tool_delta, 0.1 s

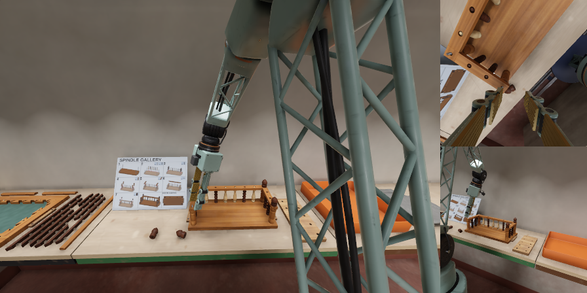R -108 449 533, -25 96 -15, 51 -1 -86, 52. Base. Head -21 20. Camera 1482, 0 34 94, 100 0 0

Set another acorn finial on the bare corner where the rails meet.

R467482516495494483500 B500500500
